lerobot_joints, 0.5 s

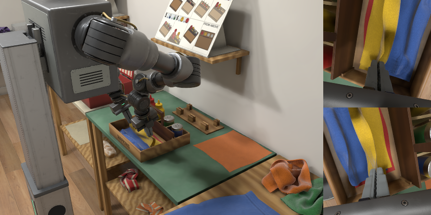R joints 63 -9 -118 89 -57 -45 93, 369 79 83, 30 17 -94, 95 0 30, 2. L joints 55 49 -115 115 -21 -49 -145, 365 262 73, 32 -12 -94, -95 -1 -32, 3. Torso joints 920. Base. Camera -251 -1052 842, 47 77 -44, 85 -53 -3
{"right_j1.pos": 63.0, "right_j2.pos": -9.5, "right_j3.pos": -118.1, "right_j4.pos": 89.2, "right_j5.pos": -56.7, "right_j6.pos": -44.8, "right_j7.pos": 92.5, "right_grip.pos": 2, "left_j1.pos": 54.6, "left_j2.pos": 49.2, "left_j3.pos": -114.7, "left_j4.pos": 115.0, "left_j5.pos": -21.4, "left_j6.pos": -49.4, "left_j7.pos": -144.8, "left_grip.pos": 2, "t1.pos": 920.2, "forward.pos": 0.0, "left.pos": 0.0, "turn_left.pos": 0.0}

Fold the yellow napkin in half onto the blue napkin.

{"right_j1.pos": 59.1, "right_j2.pos": -9.9, "right_j3.pos": -119.7, "right_j4.pos": 89.3, "right_j5.pos": -55.8, "right_j6.pos": -51.4, "right_j7.pos": 92.3, "right_grip.pos": 2, "left_j1.pos": 51.0, "left_j2.pos": 49.6, "left_j3.pos": -116.1, "left_j4.pos": 115.0, "left_j5.pos": -13.5, "left_j6.pos": -51.7, "left_j7.pos": -151.1, "left_grip.pos": 4, "t1.pos": 920.6, "forward.pos": 0.2, "left.pos": 0.0, "turn_left.pos": 0.0}
